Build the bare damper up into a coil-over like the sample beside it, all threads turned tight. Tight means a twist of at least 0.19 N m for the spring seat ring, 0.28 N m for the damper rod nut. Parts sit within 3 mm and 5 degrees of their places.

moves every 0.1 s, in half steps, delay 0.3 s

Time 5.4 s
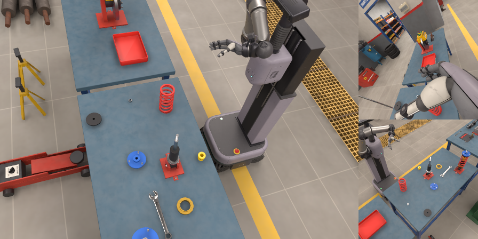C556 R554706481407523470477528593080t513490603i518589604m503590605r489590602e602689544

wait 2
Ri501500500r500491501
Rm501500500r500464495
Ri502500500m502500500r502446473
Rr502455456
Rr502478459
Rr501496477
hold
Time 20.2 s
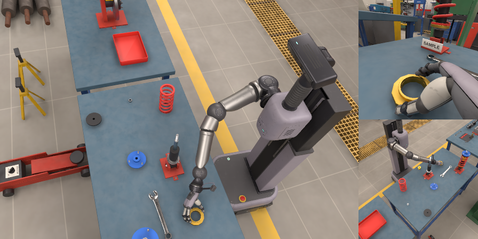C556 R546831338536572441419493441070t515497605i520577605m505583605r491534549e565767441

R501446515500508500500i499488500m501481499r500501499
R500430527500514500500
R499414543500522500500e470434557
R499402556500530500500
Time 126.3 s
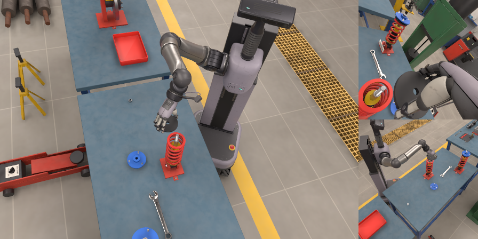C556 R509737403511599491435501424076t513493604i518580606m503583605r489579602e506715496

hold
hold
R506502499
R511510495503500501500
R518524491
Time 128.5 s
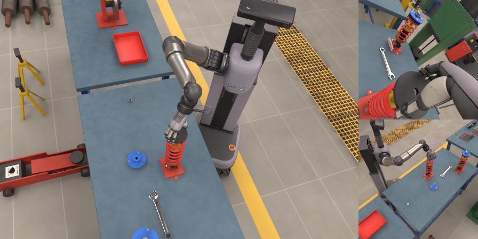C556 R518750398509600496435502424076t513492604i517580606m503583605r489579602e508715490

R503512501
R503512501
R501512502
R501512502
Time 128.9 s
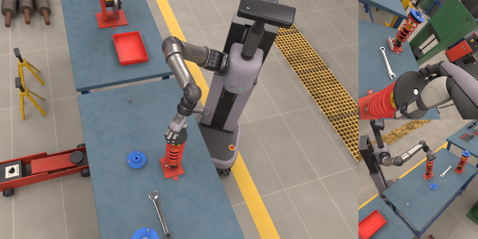C556 R518753398509600496435502424076t513492604i517580606m503583605r490579602e508716490

R501512502
R503512501
R503512501
R503512501
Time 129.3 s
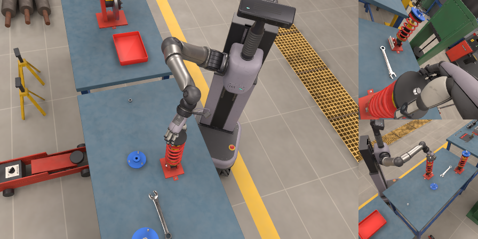C556 R518755398509600496435502424076t514492604i517580606m503583605r490579602e507717491

R503512501
R503512501t499523503r501496501
R501512502
R501512502
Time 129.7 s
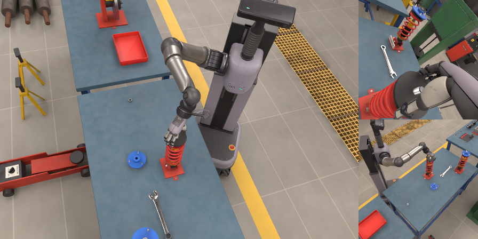C556 R518757398509600496436502424076t514492604i517580606m503583605r490579602e507717491

R503512501
R503512501t498523503r501497500
R503512501
R503510501
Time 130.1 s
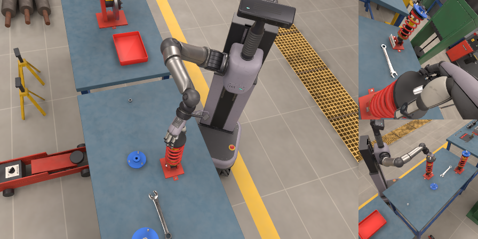C556 R518759398509600496435502424076t514492604i518580606m503583605r490579603e506718491

R503510501
R503510501
R503508501
hold
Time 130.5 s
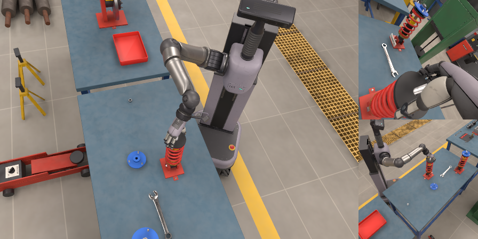C556 R518762398509600496435502424076t513492604i518580606m503583605r490579602e506718491

R502498499
hold
hold
hold
hold
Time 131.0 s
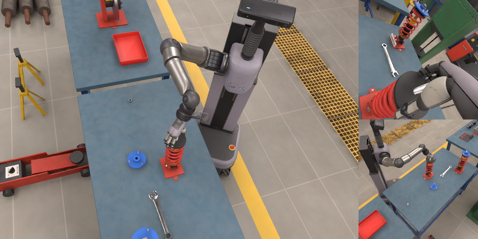C556 R518762398509600495435502424076t513492604i518580606m503583605r490579602e506719490

hold
Rt500512503i500494501m500494501r500498500
Rt500501500i500499500m500499500r500499500
Rt500499500i500502500m500501500r500502500
Rt500499500i500503500m500503500r500503500
Rt500498500i500504500m500504500r500505500
R501498502t500495497i500507497m500509498r500509499
Rt500493496i500509496m500509497r500513497
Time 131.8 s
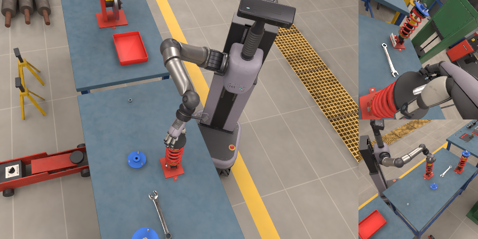C556 R518762398509600496435502424080t513489603i518581606m503583605r490579602e506719490

Rt500496497i500509496
Rt500498499
Ri500506497
Rt500500501
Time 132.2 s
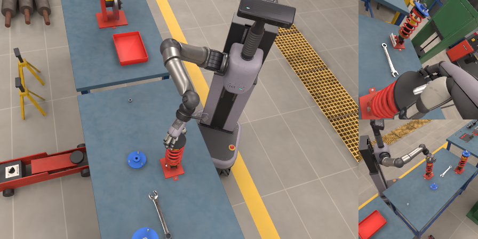C556 R518762398509600496435502424080t513485601i518587605m503593603r490591601e506719491

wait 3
R503496501
R503490501
R503480501
R503464501
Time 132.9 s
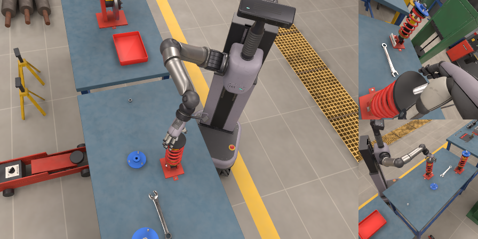C556 R518762398509600496435502424080t513484601i517591604m503594602r490595600e506719491

R503448501
R503436501
R497434504
R487440511i500503498
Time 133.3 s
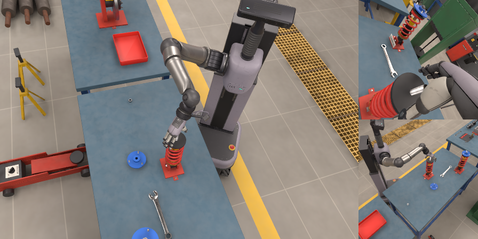C556 R518759398509600496435502424080t513484601i517591604m503594602r490595600e506718491

R471450519499502498500i500503498
R458468528499504498500i500503498
R454482529498504496500
R461494526499504498500
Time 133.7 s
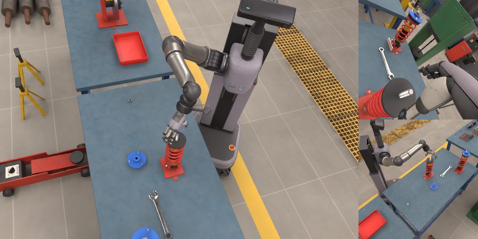C556 R516747399509600496435502424080t513484601i517591604m503594602r490595600e508715492

R473498518
hold
hold
hold
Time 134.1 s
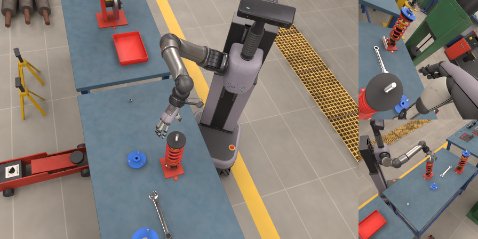C556 R509745404510599494434503425080t513484601i517591604m503594602r490595600e505717497

hold
Rt500501500
Ri500502499
Rt500503501i500500499m500498501r500499501
Rt500504502i500499500m500496502r500497502
Rt500504502r500496502
Rm500497502r500496502
hold
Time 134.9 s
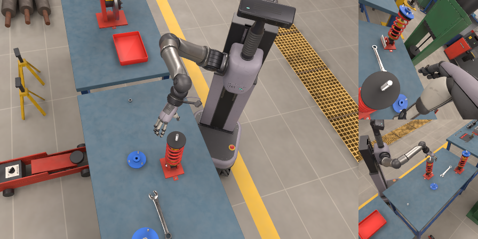C556 R508745404510599495434503425080t513486602i517588605m503593603r490594600e504717497

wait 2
B501503497
B505511488
B511524473
B518537459
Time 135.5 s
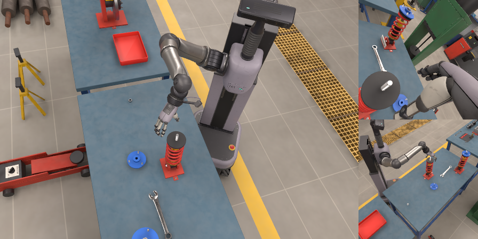C556 R508745404510599495434503425080t513489603i517586605m503590605r490590602e504717497

B524548447
B528554440
B529556436
R498500501 B528555437
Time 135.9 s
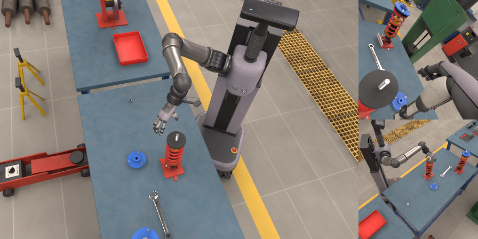C556 R508745405510599494427503431080t513489603i517586605m503590605r490590602e514717497

B525550443
B521542453
B515530465
B509517480
